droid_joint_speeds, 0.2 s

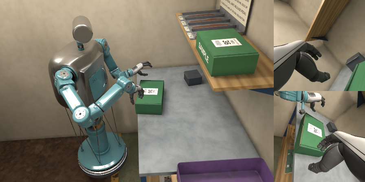R joints 72 42 -57 109 86 -73 -12, 460 -103 1036, 0 2 -100, 30 95 2, 57, tips 16 10 125, 21 83 125, 4 83 125. L joints 11 20 -44 130 -80 -98 61, 425 269 1026, 58 61 -53, -37 -39 -85, 57, tips 15 -11 124, 21 -83 125, 4 -82 125. Torso joints 323. Base. Camera 883 -1094 1901, -31 74 -60, 94 33 -8

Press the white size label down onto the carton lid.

done
